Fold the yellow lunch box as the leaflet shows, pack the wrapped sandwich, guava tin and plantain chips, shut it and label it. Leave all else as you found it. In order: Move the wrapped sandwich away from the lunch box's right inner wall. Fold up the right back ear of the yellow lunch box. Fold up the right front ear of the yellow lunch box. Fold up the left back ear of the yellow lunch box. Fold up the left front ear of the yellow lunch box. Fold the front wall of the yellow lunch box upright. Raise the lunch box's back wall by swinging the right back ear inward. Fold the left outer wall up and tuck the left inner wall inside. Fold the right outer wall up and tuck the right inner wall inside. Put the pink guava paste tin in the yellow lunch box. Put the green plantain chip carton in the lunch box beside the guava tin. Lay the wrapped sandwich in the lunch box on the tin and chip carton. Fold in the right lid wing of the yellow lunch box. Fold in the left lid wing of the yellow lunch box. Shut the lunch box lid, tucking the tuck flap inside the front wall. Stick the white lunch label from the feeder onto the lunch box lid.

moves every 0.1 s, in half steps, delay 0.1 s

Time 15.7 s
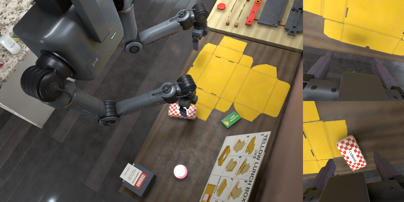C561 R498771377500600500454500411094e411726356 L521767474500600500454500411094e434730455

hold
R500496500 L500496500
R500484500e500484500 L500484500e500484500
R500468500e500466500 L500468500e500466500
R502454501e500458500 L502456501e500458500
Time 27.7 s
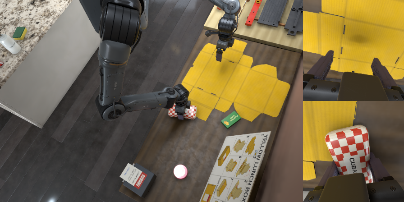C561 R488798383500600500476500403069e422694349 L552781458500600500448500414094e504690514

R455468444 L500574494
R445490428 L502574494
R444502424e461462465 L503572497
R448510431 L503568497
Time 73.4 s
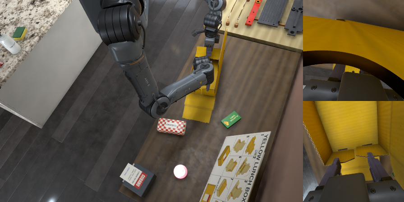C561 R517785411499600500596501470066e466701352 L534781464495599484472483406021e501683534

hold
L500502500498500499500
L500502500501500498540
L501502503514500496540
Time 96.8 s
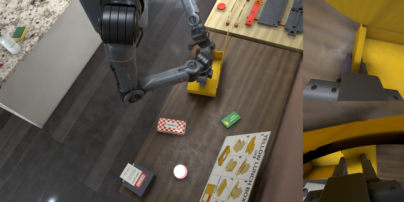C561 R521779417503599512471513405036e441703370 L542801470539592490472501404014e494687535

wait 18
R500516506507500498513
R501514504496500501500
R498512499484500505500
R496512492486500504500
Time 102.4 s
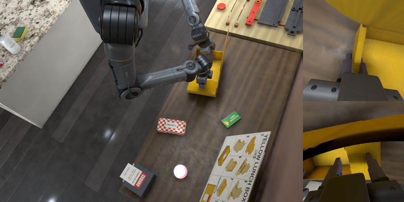C561 R521781419505599516471517406058e439703374 L542801470539592490472501404014e494687534

R499502497502500501460
hold
R499502497501500498460
hold
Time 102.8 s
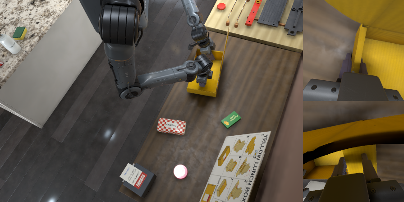C561 R521781419504599517471517406024e438703374 L542801470539592490472501404014e494687534

R499502497
hold
hold
hold
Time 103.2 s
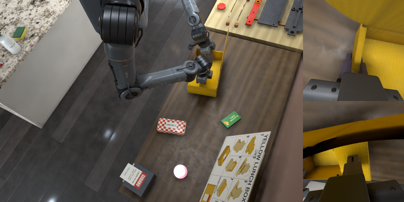C561 R521781419505598517471517406002e438703374 L542801470539592490472501404014e494687534

R499502497497500501540
R499500496486500506540
R496498492474500509540
R493500481477500507540
R491502474486500504528
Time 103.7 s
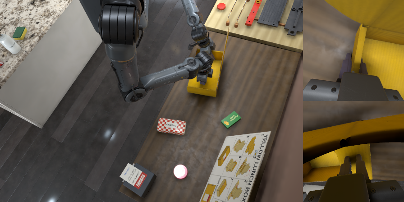C561 R520781417500600503471503404036e445704369 L542801470539592490472501404014e494687534

R493502477
R495500484
R495500488
R497502495
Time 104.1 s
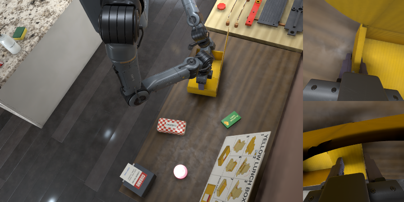C561 R519781414500600500471500404050e444704367 L542801470539592490472501404014e494687534

hold
hold
R497512495503500499500
R497524495505500497500
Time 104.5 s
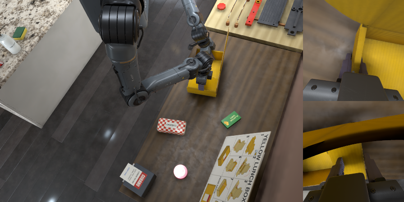C561 R519781413500600501471501404050e444704367 L542801470539592490472501404014e494687534

R499526502505500491500
R502520513505500485500
R501514509
R499506502501500496500
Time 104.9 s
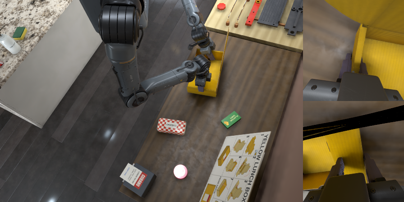C561 R519786415508600505471507405050e443703364 L542801470539592490472501404014e494687534

hold
R499500497498500499485
hold
R499500497500500500500
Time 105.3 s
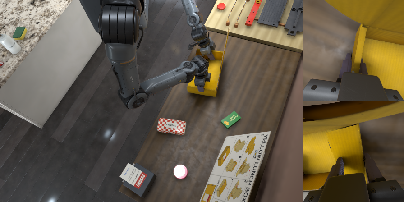C561 R520786415509600504471507405050e444703364 L542801470539592490472501404014e494687534

R499502497
hold
hold
R500504500499500497500
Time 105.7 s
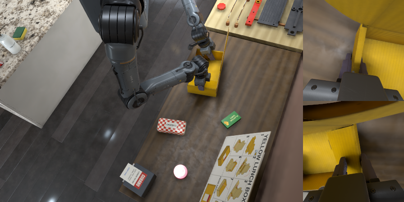C561 R520786415508600505471507405036e443703364 L542801470539592490472501404014e494687534

R504516499497502489500
R507532498494502479500
R509540497491502476500
R509542497490502478500
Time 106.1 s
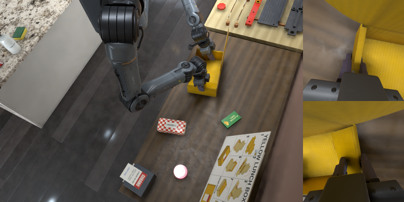C561 R521791414520598500470506405036e448703357 L542801470539592490472501404014e494687535

R510540495487500481500
R511534493486500483500
R512526487483500480500
R512520483481500481500
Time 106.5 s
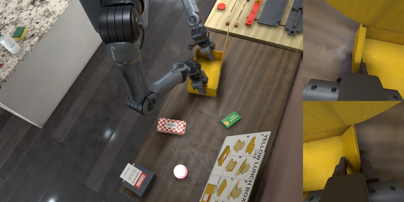C561 R523797413534594490471500404035e456703357 L542801470539592490472501404014e494687534

R507520479483500488500
R501518477489500496500
R495520482
R497526484496502501500
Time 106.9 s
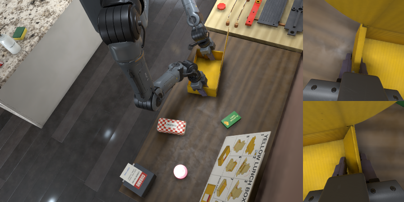C561 R524799412539591484471495404035e460703359 L542801470539592490472501404014e494687534

R497528484
hold
R501514484495500494500e509500497
R502504482
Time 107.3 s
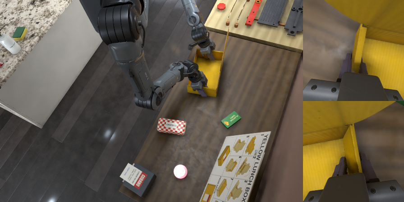C561 R524800412536592482470493405035e461703360 L542801470539592490472501404014e494687534

R502504482496500492500
R499506483498500493500
hold
hold
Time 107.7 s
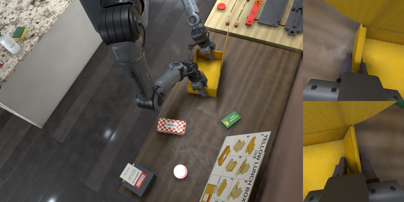C561 R524799411538591482470493405035e461703359 L542801470539592490472501404014e494687534

R499508483499498497495
hold
hold
hold
hold
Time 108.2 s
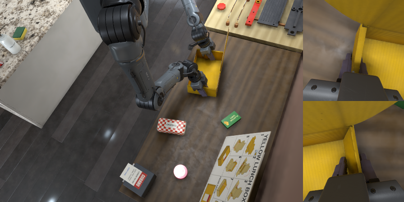C561 R524799411538591482471494405033e461703359 L542801470538592490472501404014e494687534

R497508484497500497495
hold
R498508487497500497495
R497510484494500498500
